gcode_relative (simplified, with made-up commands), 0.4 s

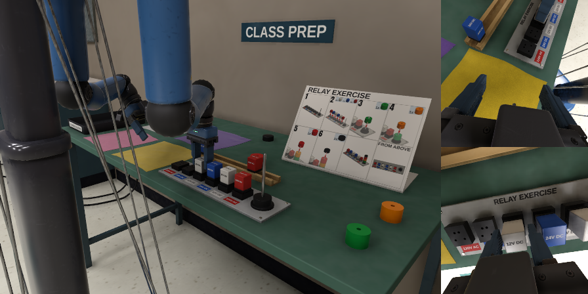R 341 -15 61, 0 0 -100, 0 -100 0, 46. L 333 243 107, 17 -65 -74, -97 -26 0, 94. Base. Camera -299 -753 436, 66 68 -31, 72 -70 1

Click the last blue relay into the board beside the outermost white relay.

T1 G91 G1 X0.8 Y0.9 Z28.2
